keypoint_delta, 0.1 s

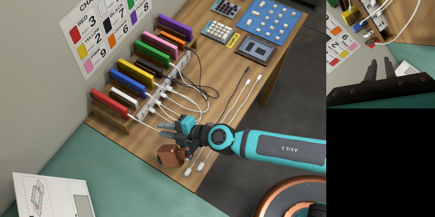R -68 1031 494, -85 39 36, 16 83 -53, 22. Camera 1199, -6 87 49, 100 6 0

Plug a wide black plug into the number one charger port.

R508499506497510488501508485
